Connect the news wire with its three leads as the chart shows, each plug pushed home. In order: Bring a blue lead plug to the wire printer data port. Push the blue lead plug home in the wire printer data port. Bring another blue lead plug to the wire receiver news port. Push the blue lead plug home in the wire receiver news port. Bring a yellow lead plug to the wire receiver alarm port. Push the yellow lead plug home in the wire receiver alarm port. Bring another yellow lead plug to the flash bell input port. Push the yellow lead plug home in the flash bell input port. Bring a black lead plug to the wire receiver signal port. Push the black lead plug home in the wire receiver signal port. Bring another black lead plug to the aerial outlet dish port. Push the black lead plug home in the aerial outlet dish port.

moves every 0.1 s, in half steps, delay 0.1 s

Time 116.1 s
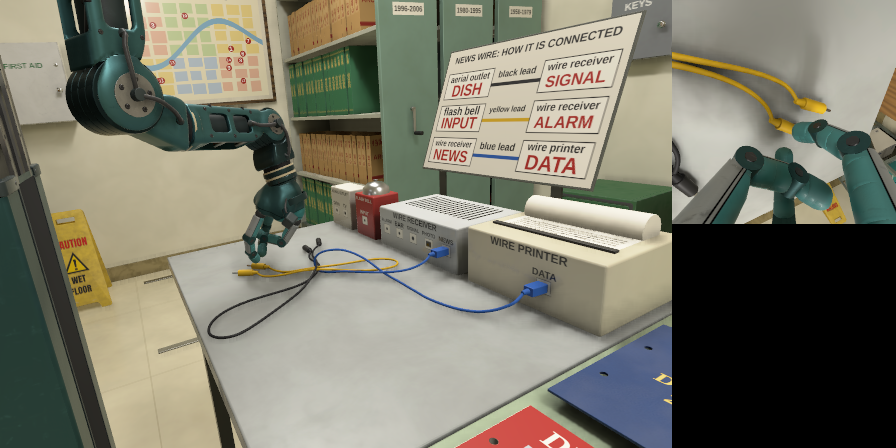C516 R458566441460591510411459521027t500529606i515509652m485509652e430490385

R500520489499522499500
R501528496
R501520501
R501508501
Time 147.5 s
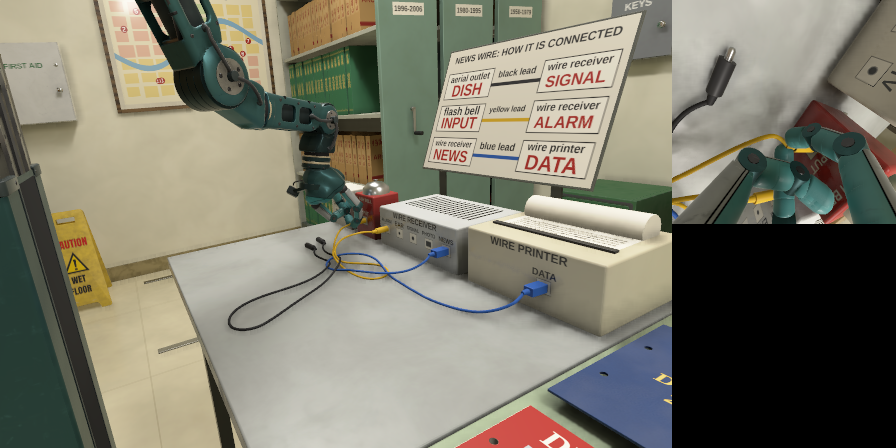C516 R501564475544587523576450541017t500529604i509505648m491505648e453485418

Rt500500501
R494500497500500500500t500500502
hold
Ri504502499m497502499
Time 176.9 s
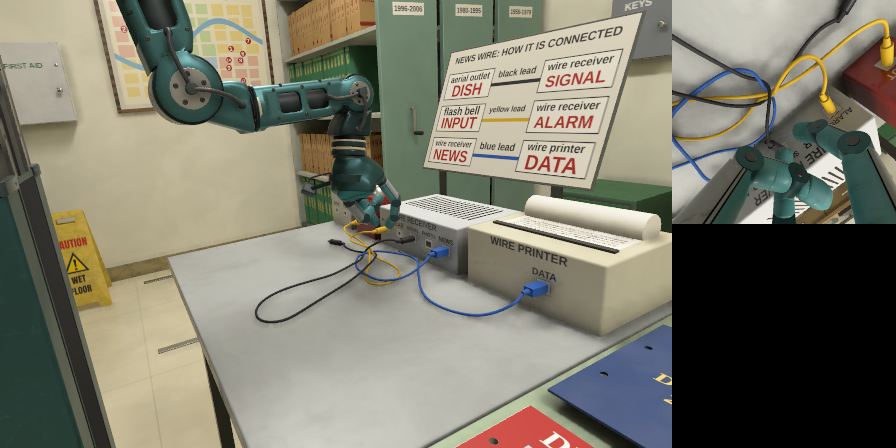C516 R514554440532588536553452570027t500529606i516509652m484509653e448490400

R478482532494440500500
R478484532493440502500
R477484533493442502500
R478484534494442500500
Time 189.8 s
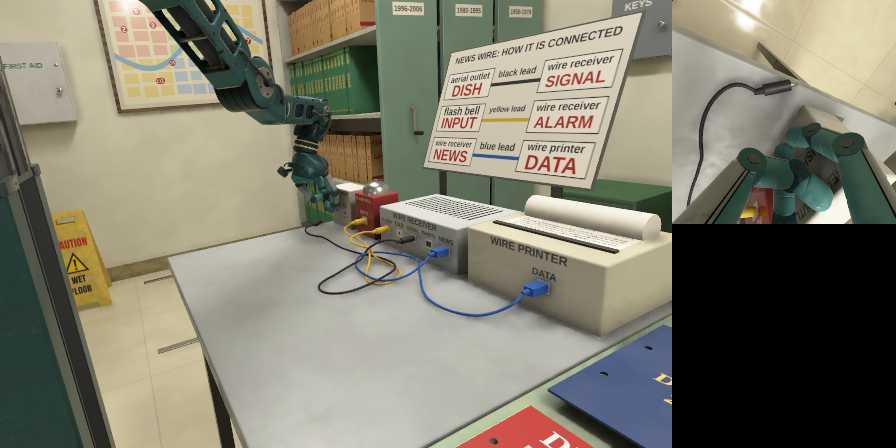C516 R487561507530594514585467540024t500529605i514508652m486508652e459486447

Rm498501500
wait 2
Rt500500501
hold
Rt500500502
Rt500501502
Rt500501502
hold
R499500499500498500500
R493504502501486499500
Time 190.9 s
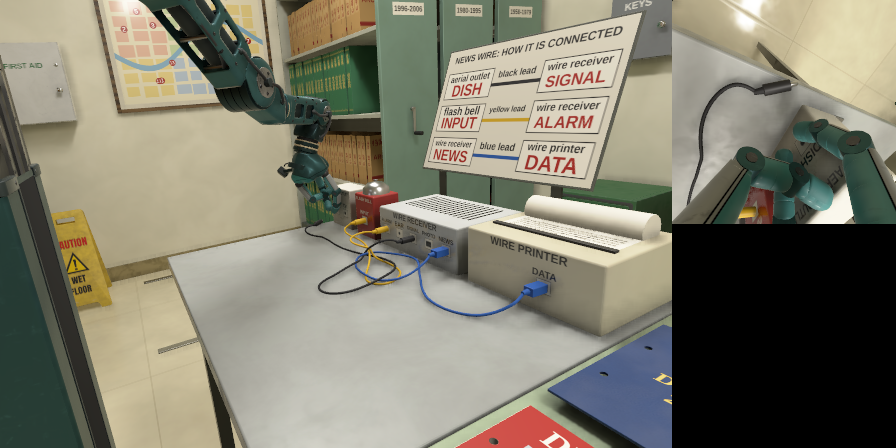C516 R488561507530594514585467540029t500530606i516509653m483510652e459486447

R486506503503474497500
R482508505504466496500
R483508503506464494500
R483508503506464494500
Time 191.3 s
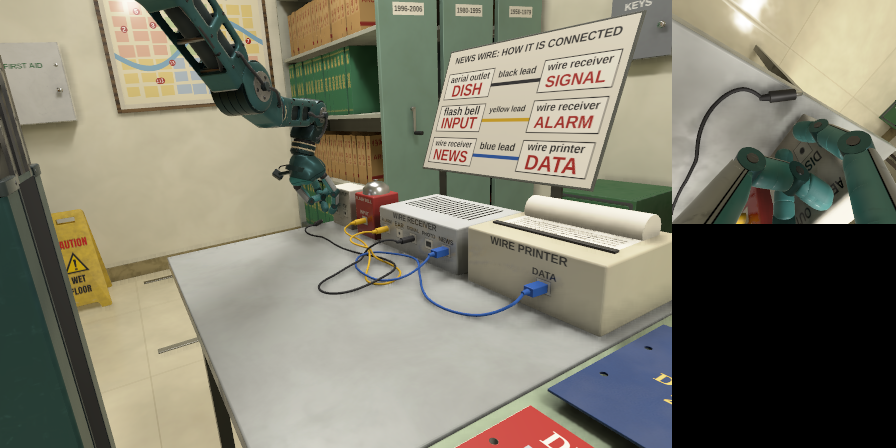C516 R485562507529594520577465552029t500530606i516509653m483510652e457488446

R483508503504464496500
R482508505504464496500
R482508505504466496500
R485508505504466496500
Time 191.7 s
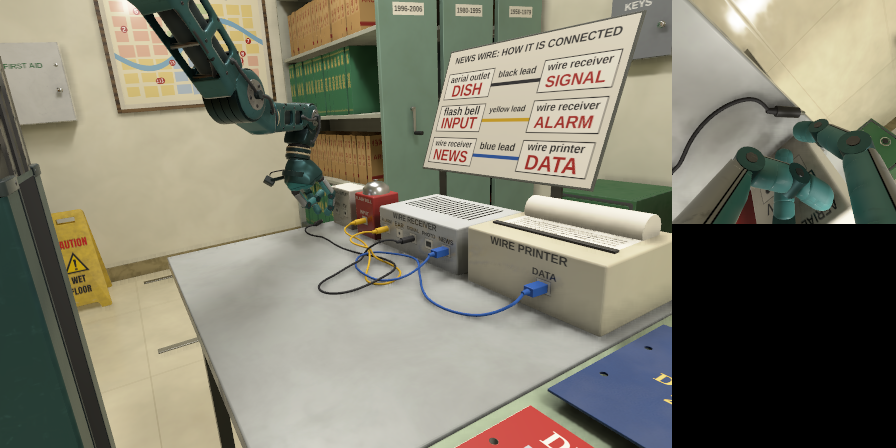C516 R482564509526592531560460569029t500530606i516509653m483510652e454492443

R485506505504468496500
R490506502503478497500
R496502502
hold
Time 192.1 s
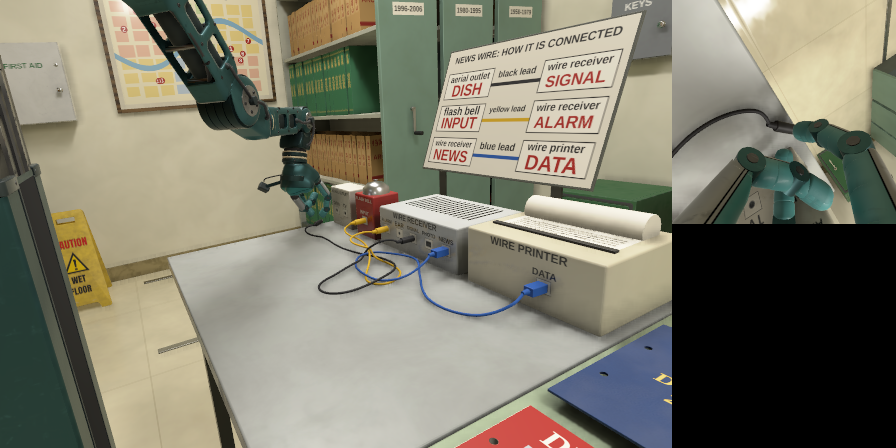C516 R478565510521590538543457579029t500530606i516509653m483510652e452494441

hold
R500512500
R500522500
R500528500
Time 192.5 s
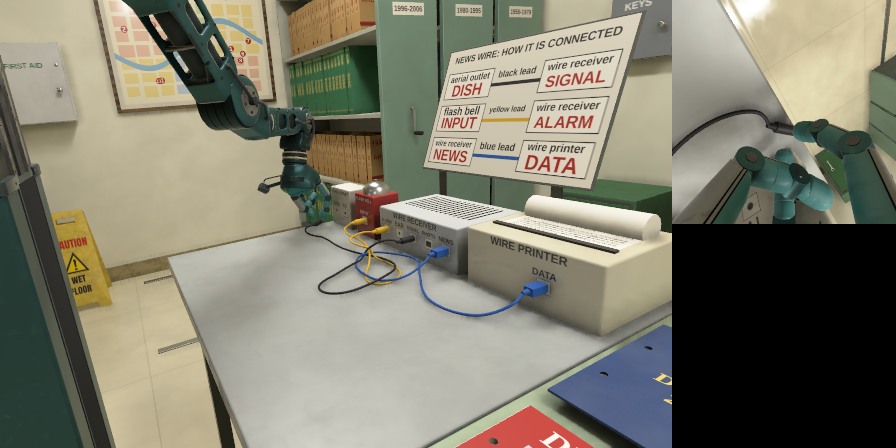C516 R478567510521590538543457579029t500530606i516509653m483510652e452493441

R501526501501498499500
hold
R501506499
hold
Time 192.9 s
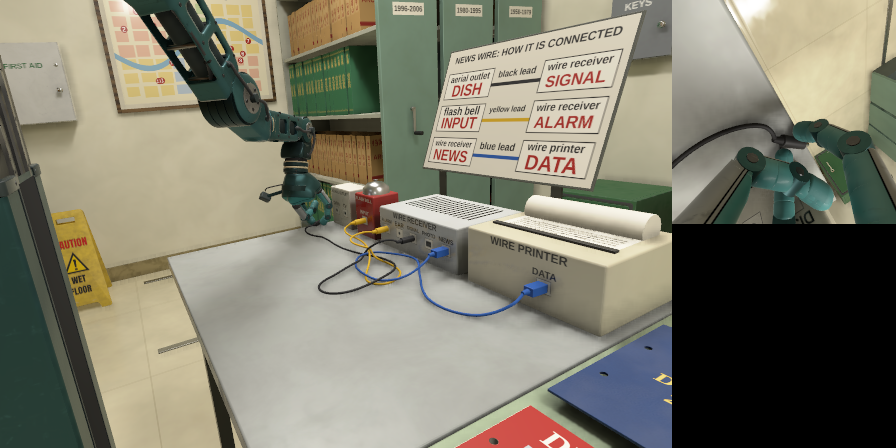C516 R479571510521590539542456579029t500530606i516509653m483510652e452492442

Rm499500501
Rm499501502
hold
R500504500m498501502
hold
Rm497502501
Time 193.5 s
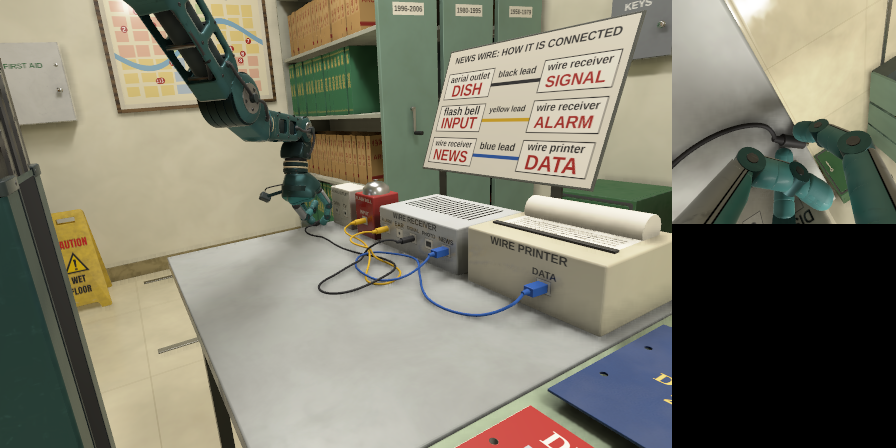C516 R479570510521590539542456579029t500530606i516509653m484509653e452493442

Rm496502501
hold
Ri493496500m497502500
Ri486492492m501500500
Ri486492492m513493494
Ri486492492
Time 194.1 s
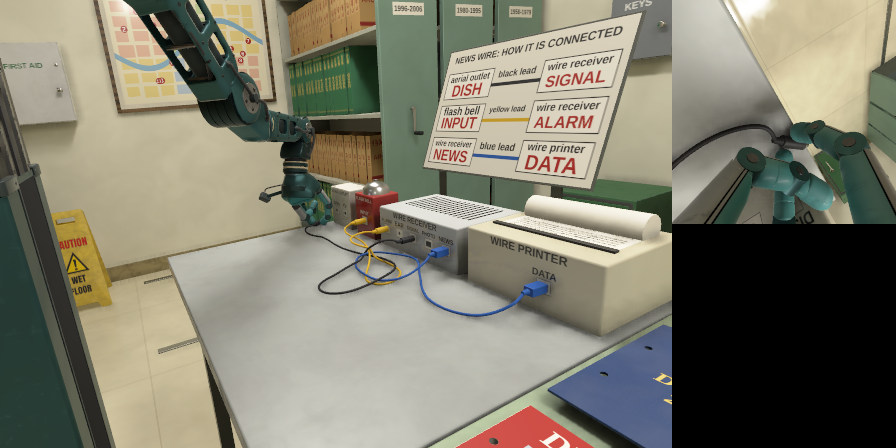C516 R478571510521590539542456579027t500530606i513508653m482510652e452492442

Ri486492491
hold
Ri486492491m507496497
hold
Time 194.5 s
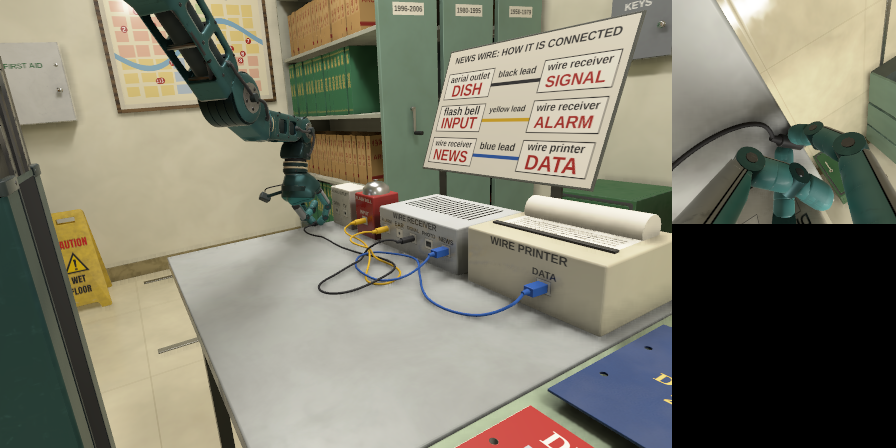C516 R478571511521589539542455579022t500530606i512507651m489507650e452492442

Rt500499498
hold
hold
Rt500499499m514492491
hold
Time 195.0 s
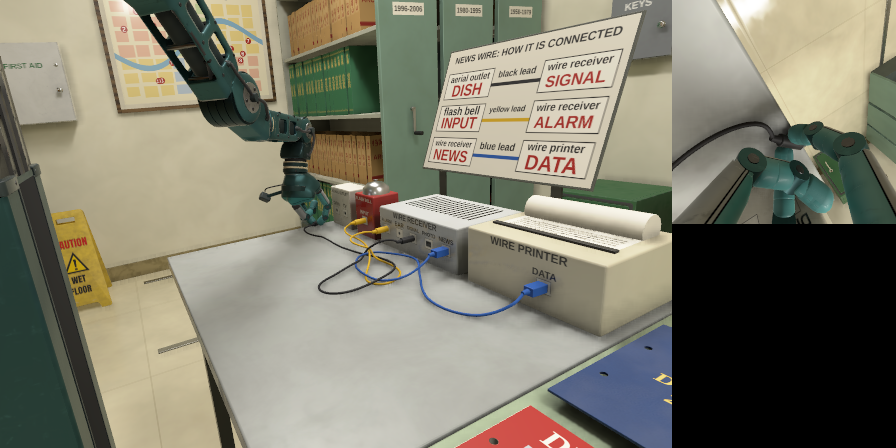C516 R478571511521589539542455579021t500529604i512507651m489507650e452492442

hold
Rt500501501m512493492
Rt500501502
Rt500501502
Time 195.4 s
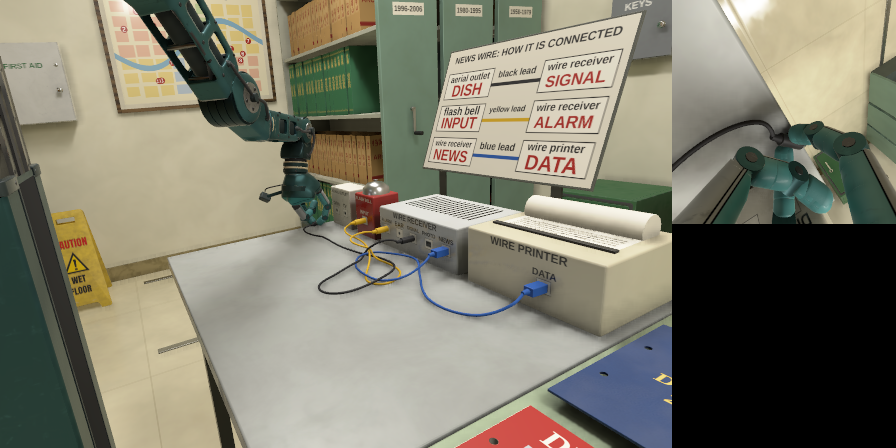C516 R478571511521590539542455579020t500529604i512507651m490506649e452492442

hold
hold
hold
R503484491
R503468491499504501500
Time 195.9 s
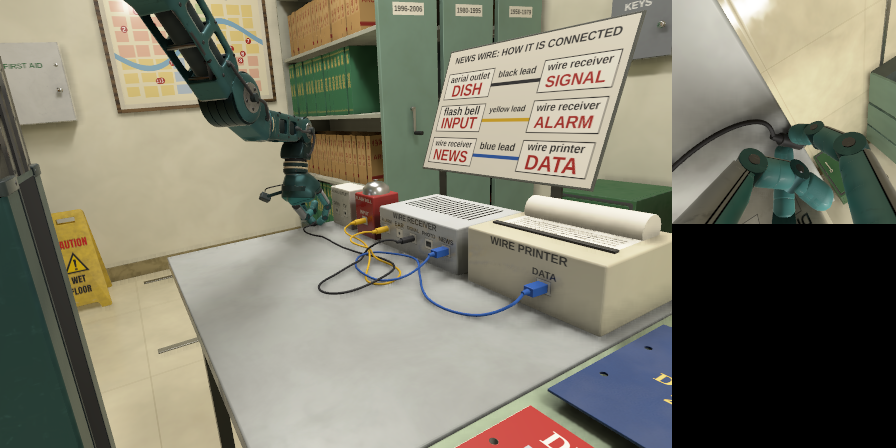C516 R478571511521590539542455579021t500530606i512507651m490506649e452492442

R503466491500518500500
R501478493500534500500
R501488490500544500500
R503492491501546499500
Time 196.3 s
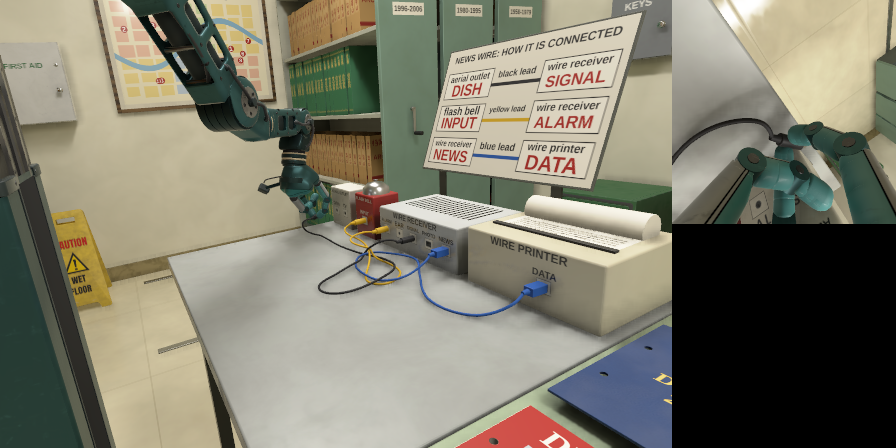C516 R479565509525590536551456574020t500530606i512507651m490506649e451494440

R504492490501546499500
R504492490500544500500
R503496494500528500500
hold
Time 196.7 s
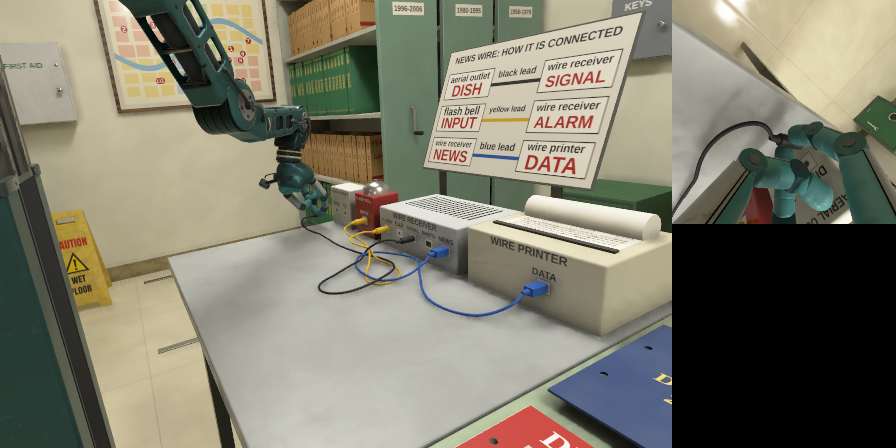C516 R480563506537590525573455551020t500530606i511507651m490506649e450495439

R500500500
hold
R503498497500502500500
R514494491499506504500
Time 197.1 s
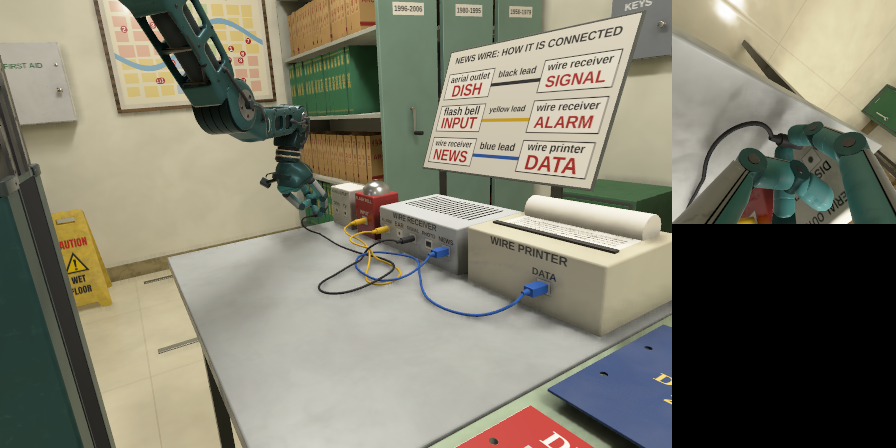C516 R480563506537589525574455550020t500530606i511507651m490506649e450495439

R524492487497510506500
R521492490499508504500
hold
hold
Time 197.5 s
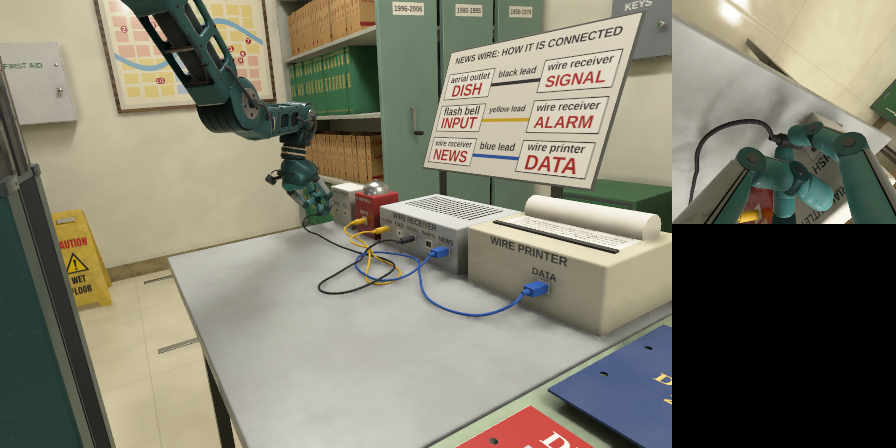C516 R483562504536591522578458547020t500530606i512507651m490506649e452495439

hold
R503500503
R509502505
R514502508500498500500
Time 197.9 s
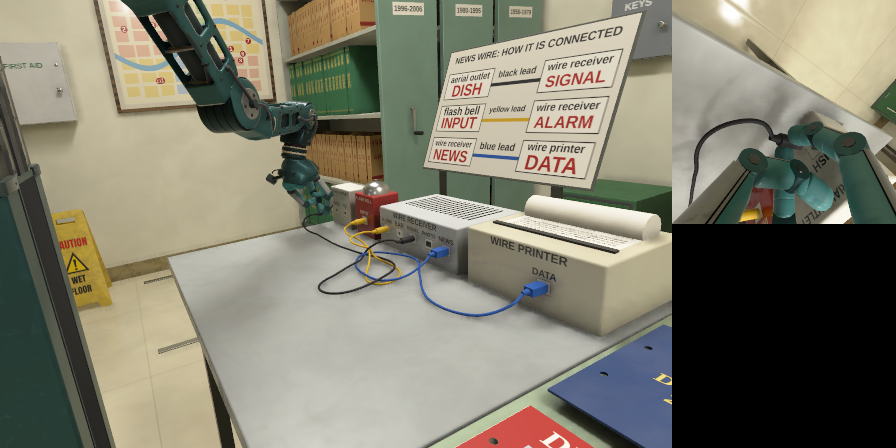C516 R484562504536591522578458546020t500530606i512507651m490506649e453494439

R516500507
R514500508
R513500507
R511498505
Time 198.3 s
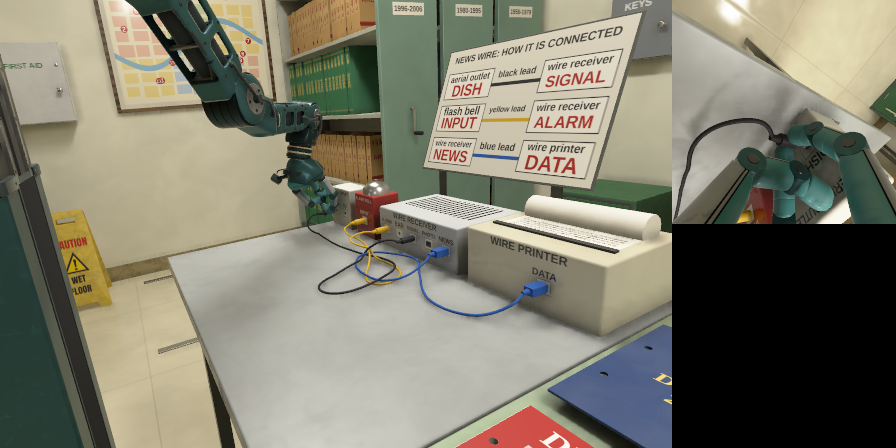C516 R487562506536591522578458547020t500530606i511507651m490506649e455493441

R509498505
R509498505
R509500505t500499498
R510498507t500499497
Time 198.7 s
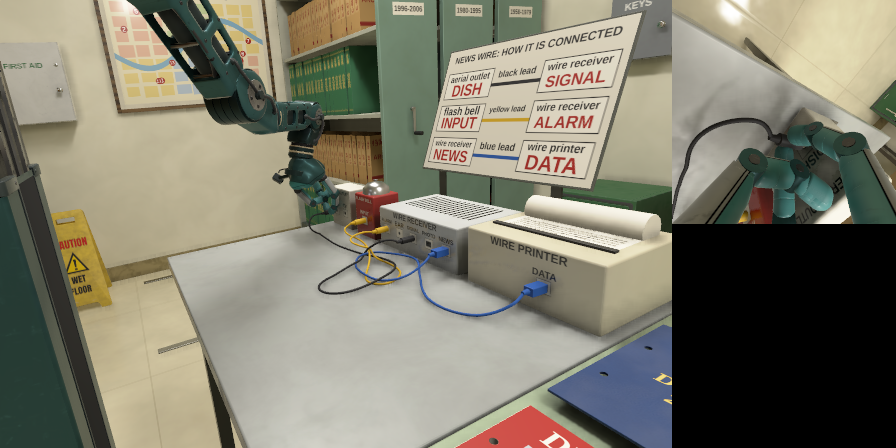C516 R487562506536591522578458547020t500530606i511507650m490506649e455491442

hold
R509498505
hold
Rt500500501
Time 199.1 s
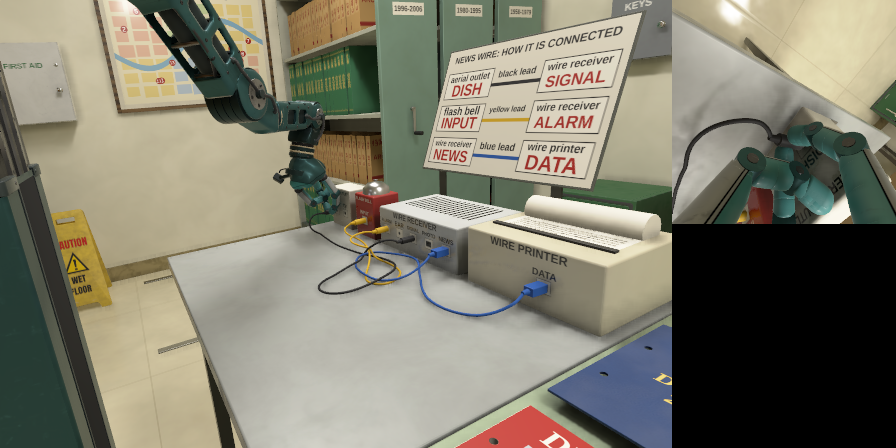C516 R488562506535591522578458547019t500529603i511506650m490506649e456491443

hold
hold
R510498507
hold
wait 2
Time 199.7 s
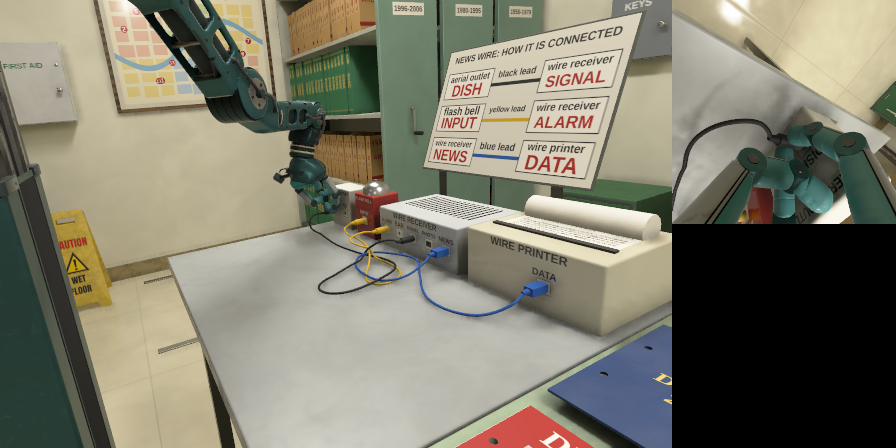C516 R488562506535591522578459547019t500529604i511506650m490506649e456491443

hold
R507498504
R504498504
R503500503
hold
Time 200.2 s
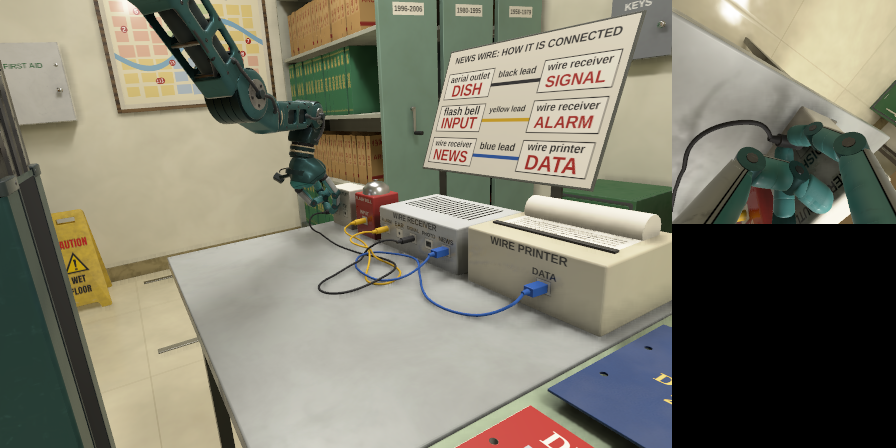C516 R488562506536591522578458547019t500529604i511506650m489506649e456491442

hold
hold
Rt500501502i507504499m493504499
Rt500500499
hold
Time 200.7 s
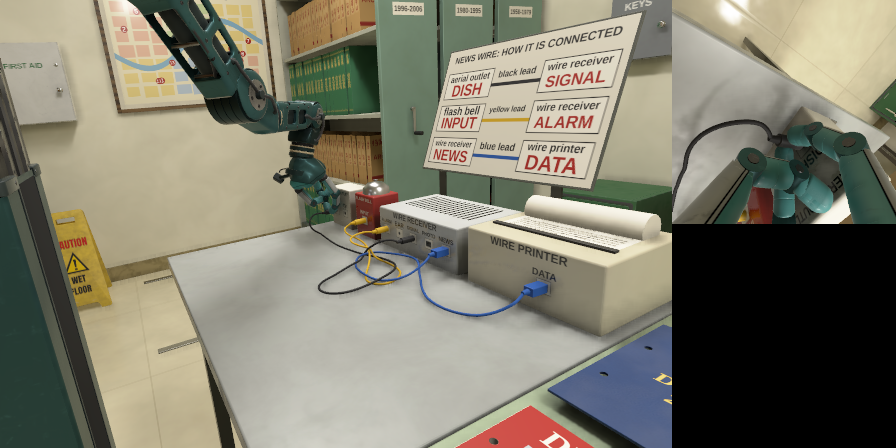C516 R488562506536591522578458547020t500529605i511507650m489506649e455491442

Ri507504501m491505501
Ri502501502m497502502
Ri500500503m500500503
Rt500500501i498499502m507496501
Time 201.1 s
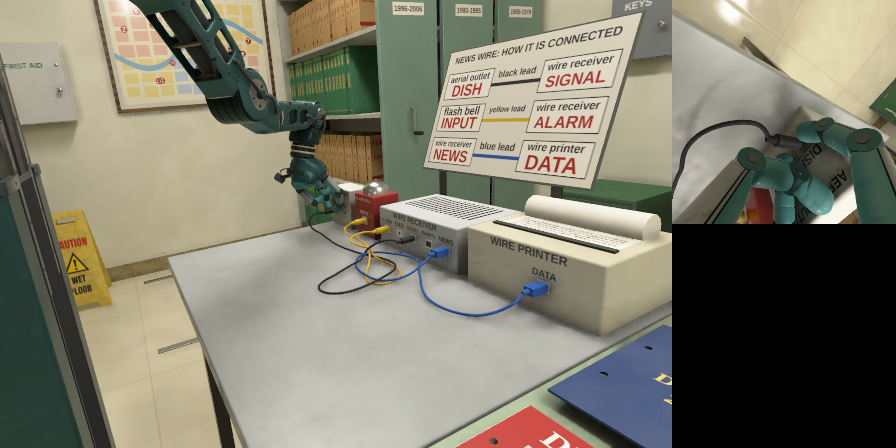C516 R488562507536591522578458547033t500529603i519511650m480511649e456491442

Rm505497502
Rt500501502m501499502
Rt500501503
hold
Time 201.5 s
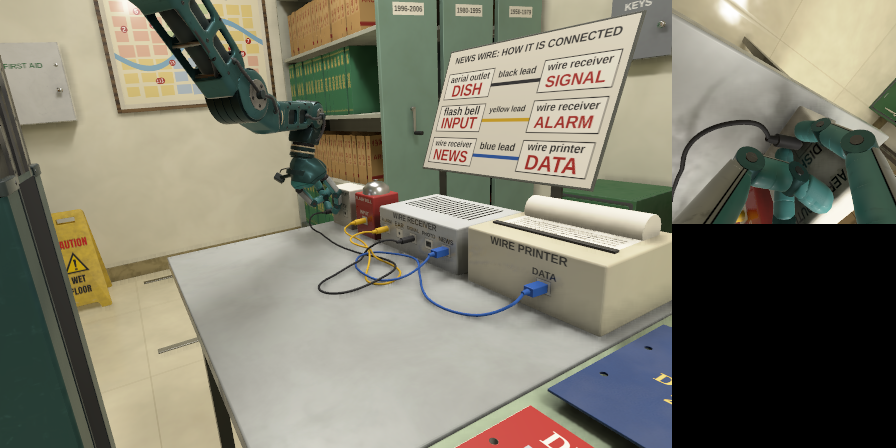C516 R488562507536591522578458547029t500529605i518510652m484509652e456491442

Rt500500501
R499500499
R491502495501504496500
R481502491503506491500
R474504486505508489500
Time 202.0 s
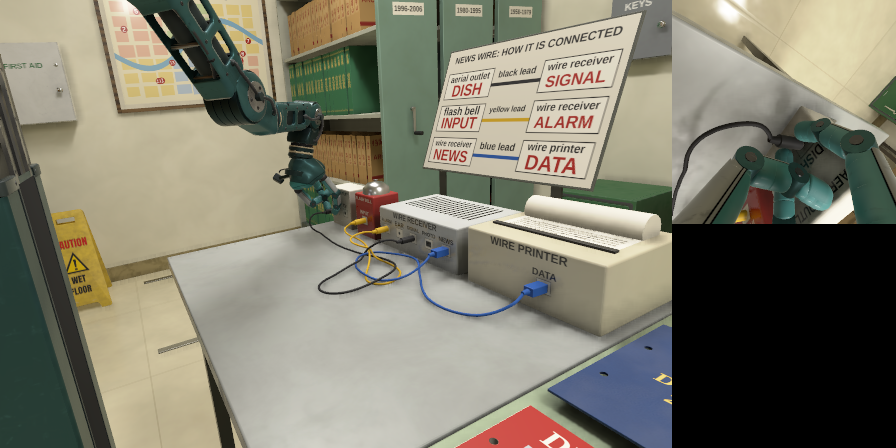C516 R487563506539590522577455545029t500529606i518510652m483510653e453493440

R476502488505506489500
R484502490504504493500
Ri500500501
hold
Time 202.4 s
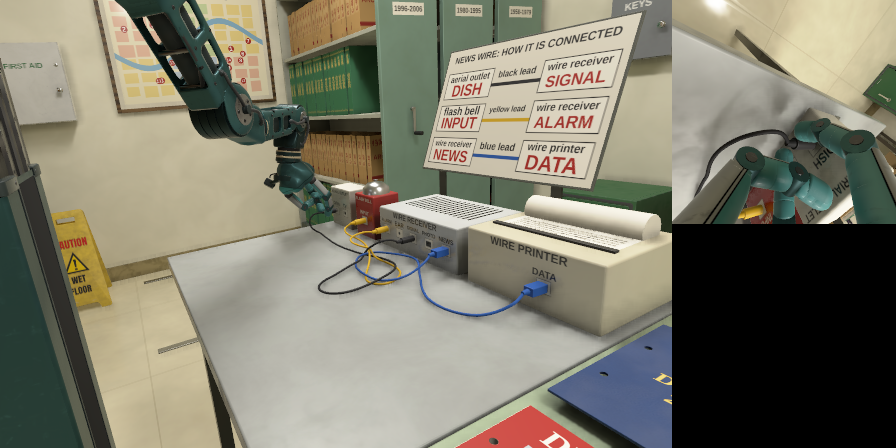C516 R483563504544587523576450541030t500530606i518510652m483510653e450497436

hold
hold
hold
Ri488493496m513493494
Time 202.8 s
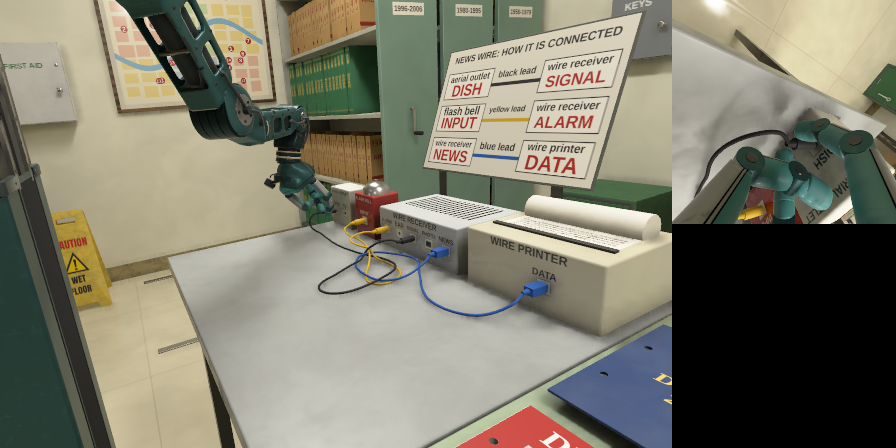C516 R483563504544587523576450541029t500529606i518510653m483510653e450497436

Ri486492492m514492492
Ri486492492m514492492
Ri486492491m513492491
Ri486492491m513492491
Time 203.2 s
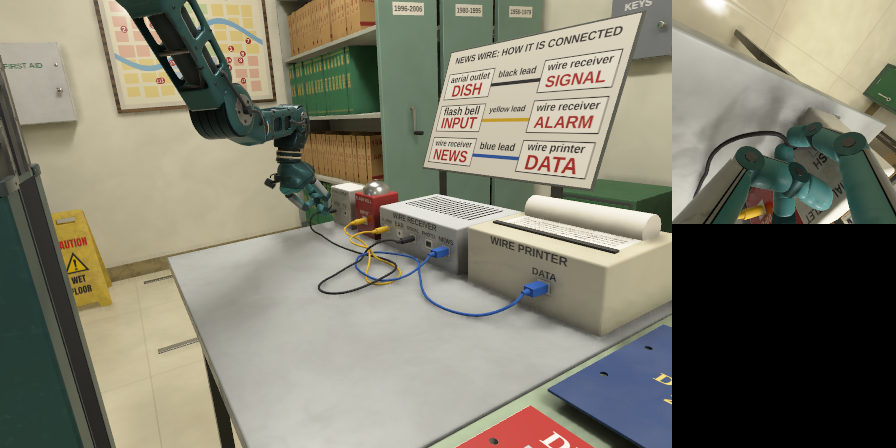C516 R483563504544587523576450541018t500530606i510506650m491505649e450497436

hold
Rt500500498
Rt500499497
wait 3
R503502503
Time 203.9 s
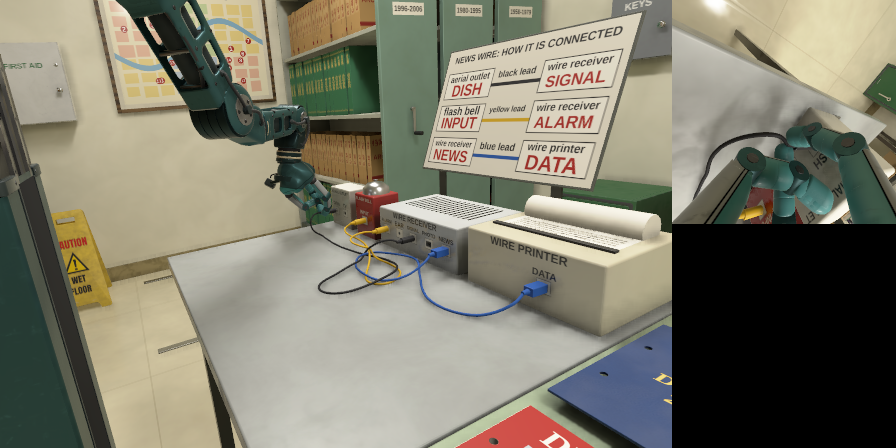C516 R483563504544587523576450541017t500528603i510506649m491505649e450497436

R506504506
R510502507
R514498508
R519496512
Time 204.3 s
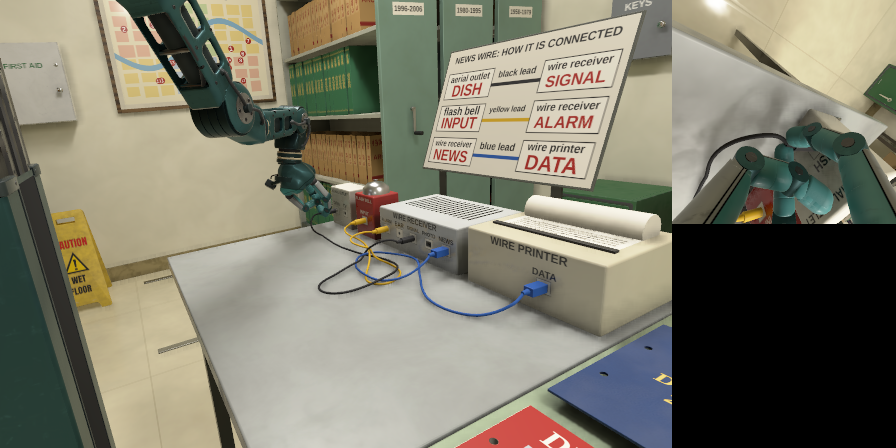C516 R484563504544587523576451542017t500528603i510506649m491505648e450496437

R523496514
R526496516t500500499
R527496518
R527496518
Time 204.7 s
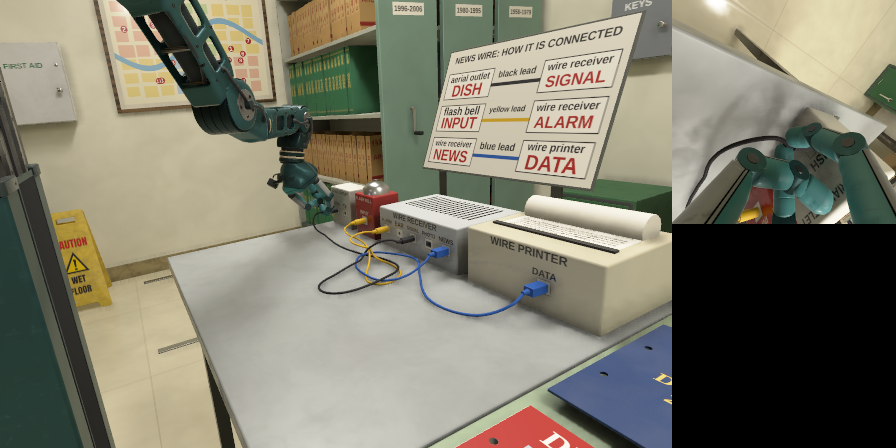C516 R485563505543587523577451542016t500528603i509505649m491505648e451495438

R532496519t500500501
hold
R532496519
hold
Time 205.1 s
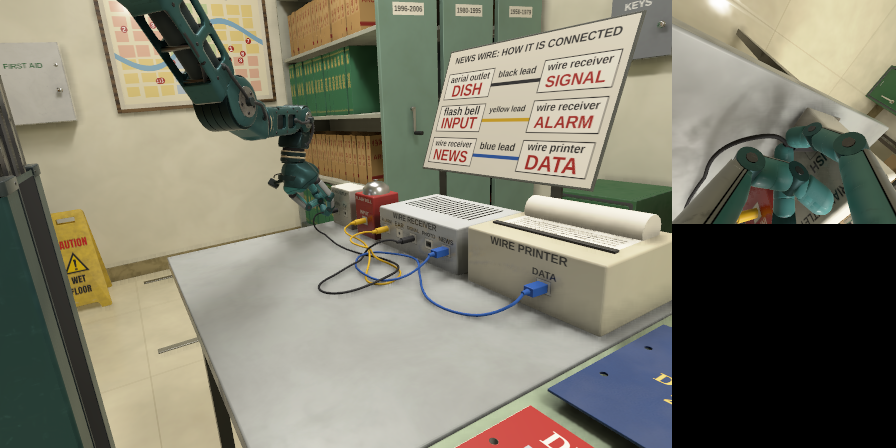C516 R485563505543588522577452543016t500528603i510506648m492505647e452494440

hold
R524496515
R517496511
R510498507
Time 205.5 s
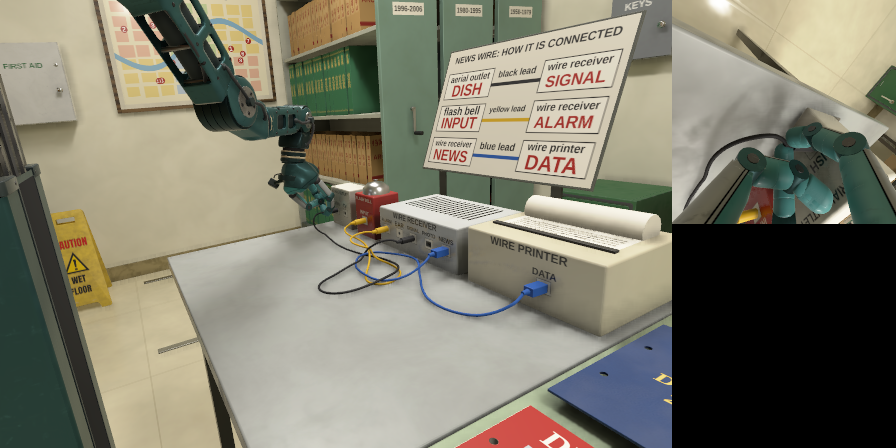C516 R485563505543588522577452542016t500528604i510506648m492505647e452494439

R504498504
R497500500
R494500497
R493500496
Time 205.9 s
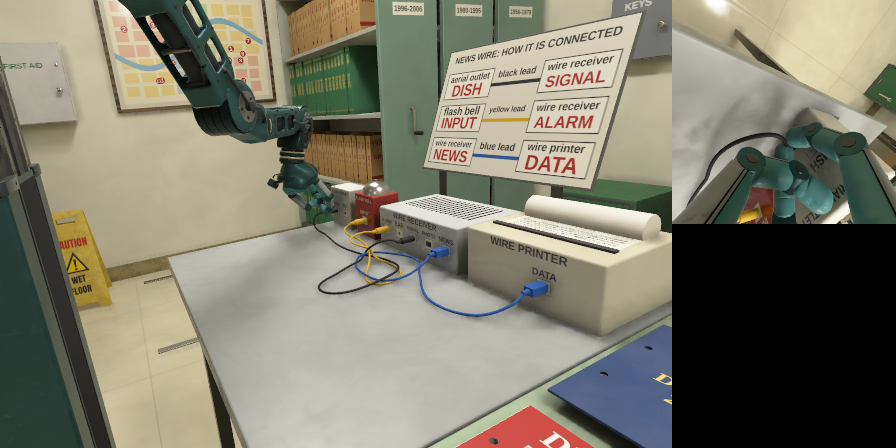C516 R485563505544587523576450541017t500528604i510506649m492505648e451496437

R494500497t500501501
Rt500501502
Rt500501502
R494500497i503502499m497502499
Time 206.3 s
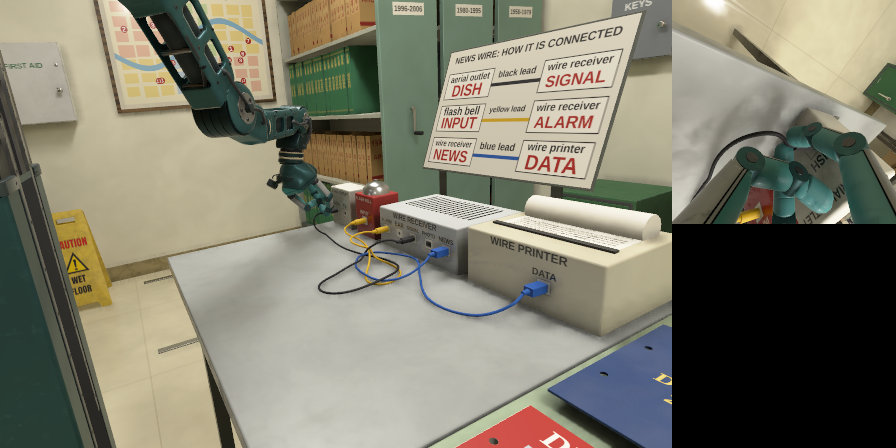C516 R485563505544587523576450541017t500529605i510506649m492505648e450496437

Rt500499498i507504499m493504499
hold
R499500499i507504499m493504499
R501500499i504502502m494503502
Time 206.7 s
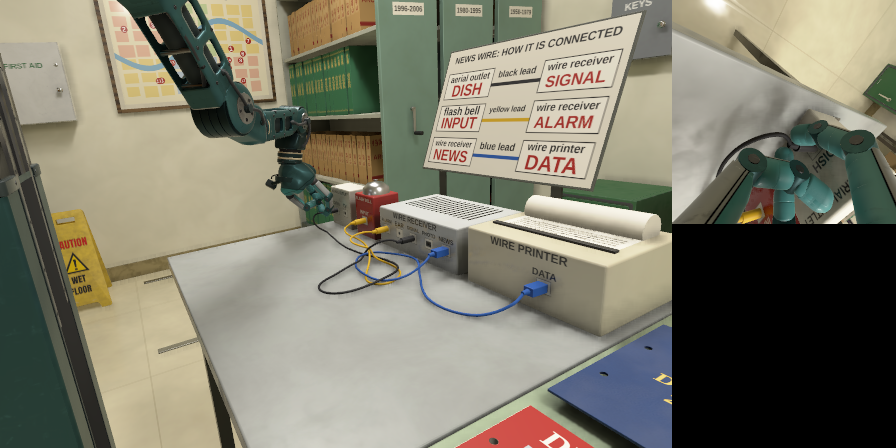C516 R484563505544587523576450541024t500529604i515509648m487508647e450497437

Ri501501503m498501504
Ri498499503m501499503
Rt500501501i498499502m502499502
Rt500501502m500500502
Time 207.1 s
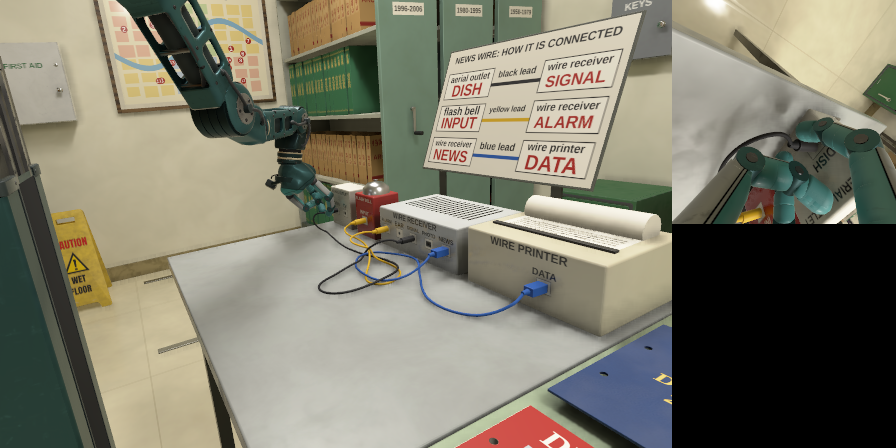C516 R484563505544587523576450541029t500528603i518510651m483510650e450497437

Rt500501502i500500501
Rt500500502i500500501
Rt500500501m500500501
hold
R499496499
R489478495
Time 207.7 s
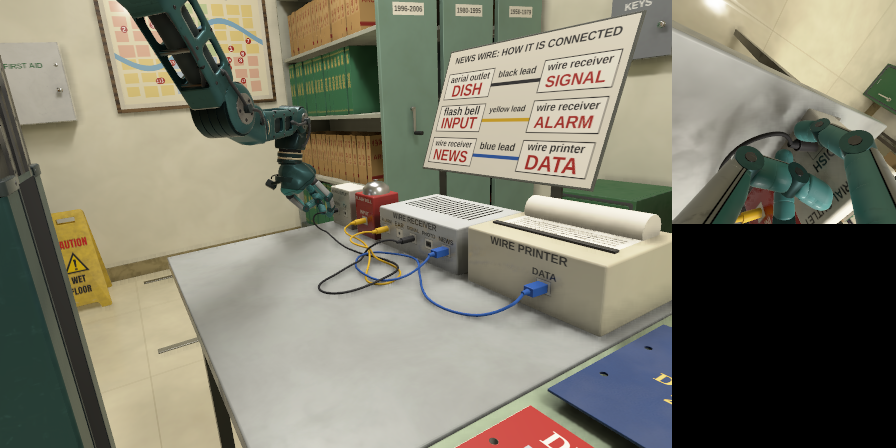C516 R484563505544587523576450541030t500529606i517510653m482510653e450497437

R473460485
R446456470501500496500
R420462457505500491500
R405470449505500489500
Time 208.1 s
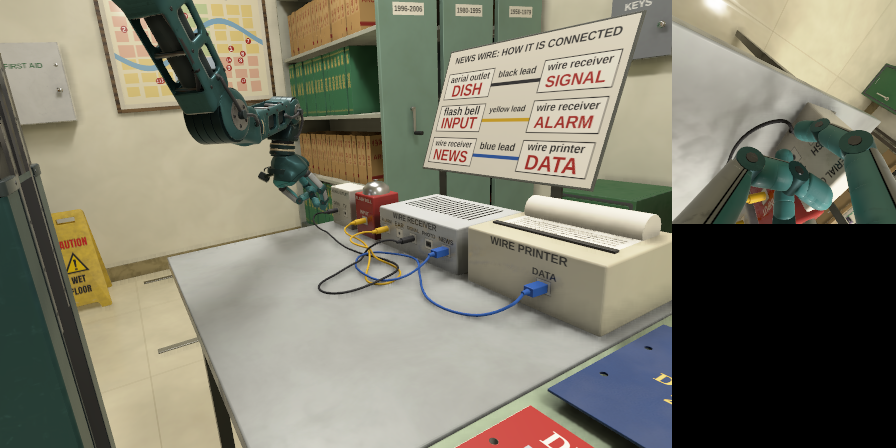C516 R476556501545586524575449541030t500529606i517510653m483510653e444502428

R404472447505500489500
R413476453505500489500
R425480459505500491500
R443486470503500494500
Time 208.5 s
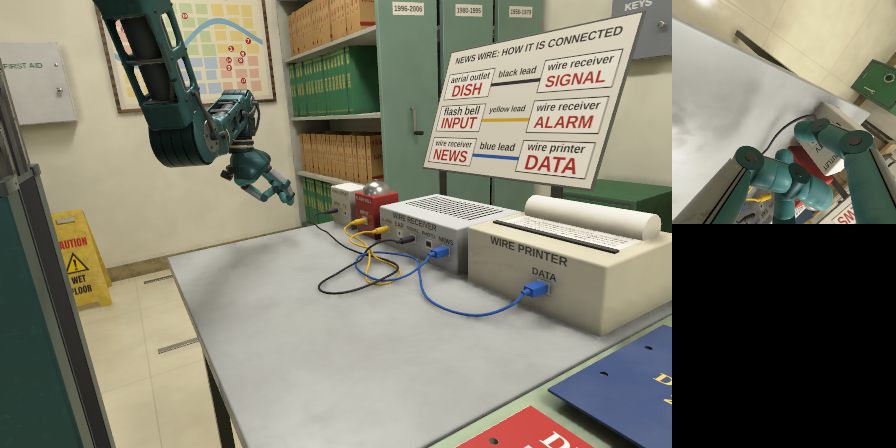C516 R458550490552581528571441539030t500529606i517510653m483510653e435507416

R461490480501500496500
R480494489
hold
hold
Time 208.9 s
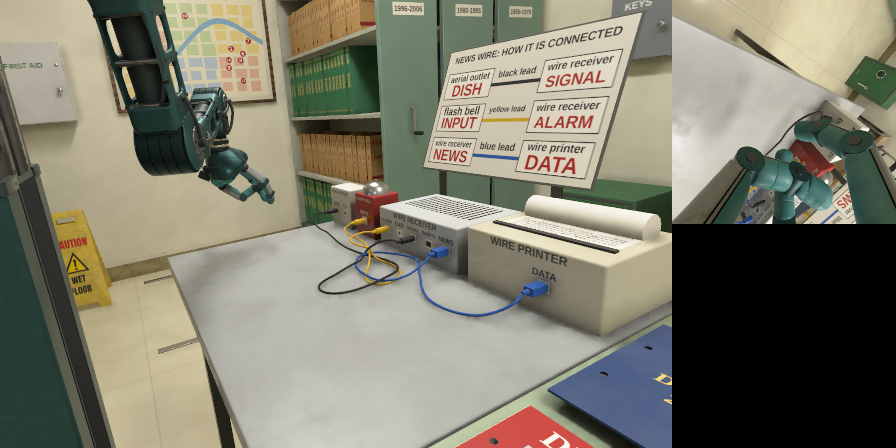C516 R451548487554579529569438538030t500529606i517510653m483510653e434508413

hold
hold
hold
hold
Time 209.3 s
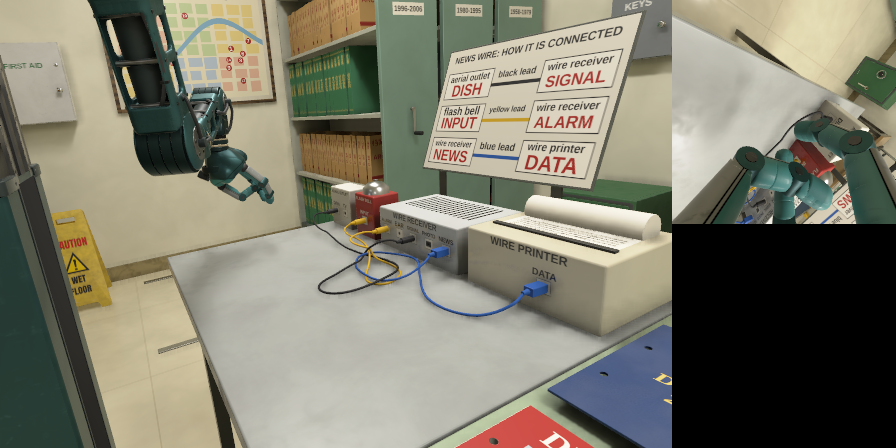C516 R451548487554579529569439538030t500529606i517510653m483510653e434508413

hold
hold
hold
hold
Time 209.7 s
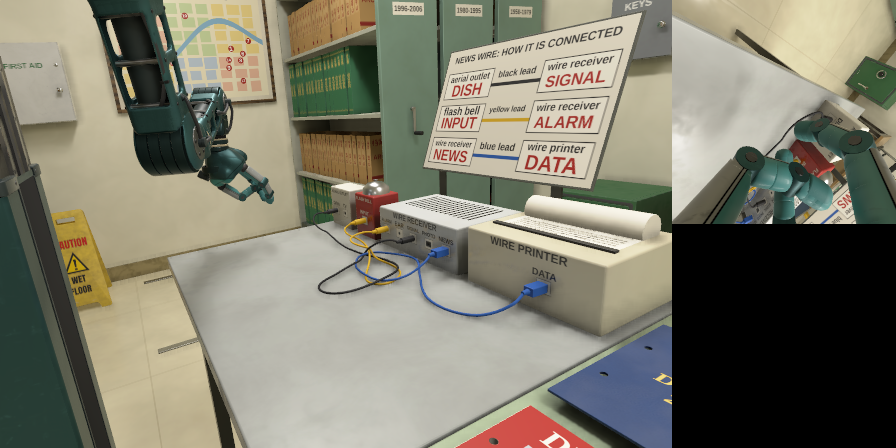C516 R451548487554579529569439538030t500529606i517510653m483510653e434508413

hold
hold
hold
hold
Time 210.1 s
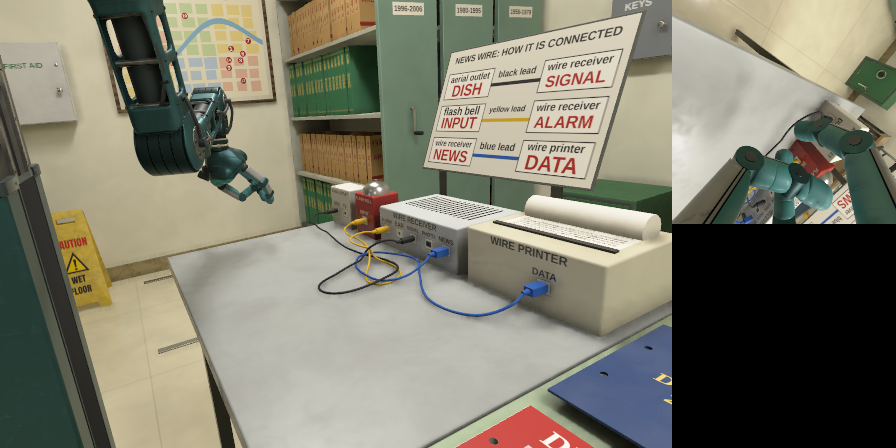C516 R451548487554579529569439538030t500529606i517510653m483510653e434508413

done
